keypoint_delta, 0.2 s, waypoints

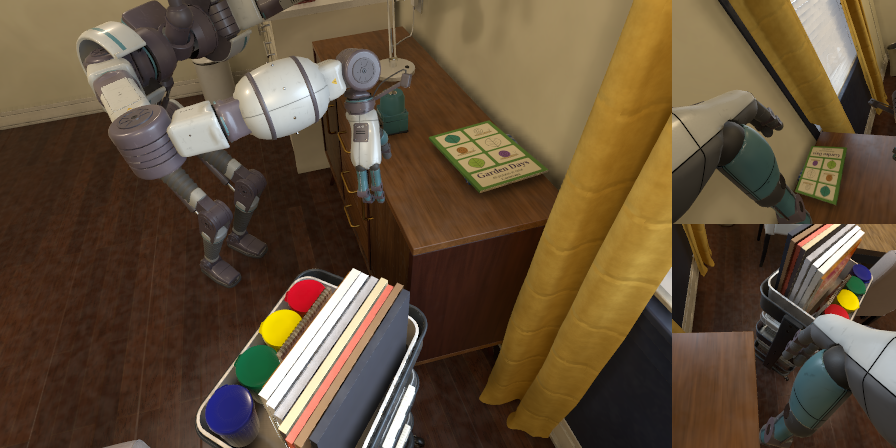R 59 638 797, 26 92 28, -27 35 -90, 100, tips 21 -3 153, 30 118 155, 6 118 155. L 75 247 1127, 21 97 -14, -82 26 51, 119, tips 22 14 152, 30 -130 154, 6 -130 154. Camera 763, -5 71 71, 100 8 0

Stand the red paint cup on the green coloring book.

R467497467472511502505498491t500500500i500500500m500500500 L500500500
